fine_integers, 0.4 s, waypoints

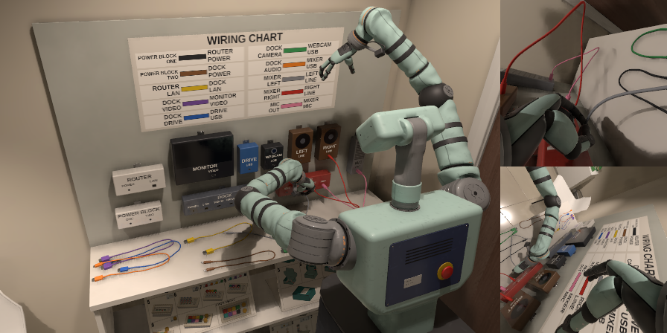R 534 -82 606, 44 -29 -85, 27 94 -18, 81, tips 13 -10 103, 18 89 104, 3 90 105. L 608 -37 93, 38 0 -93, 1 100 0, 0, tips 15 -33 90, 16 -44 91, 5 -37 54. Base. Camera -504 613 921, 82 -31 -48, -35 -94 1
53365,-8209,60616,3003,26047,-3415,8060,1265,-1040,10328,1782,8902,10427,339,8965,10527,60833,-3725,9313,84,27543,-28,0,1495,-3265,8951,1599,-4437,9127,531,-3708,5352,0,0,0

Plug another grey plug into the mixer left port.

53395,-8210,60592,3001,26053,-3419,8060,1258,-1031,10331,1785,8896,10429,337,8961,10529,61717,-3638,9320,62,27543,-27,31,1746,-5003,7817,1969,-2747,7856,530,-3789,5220,-2,-11,0
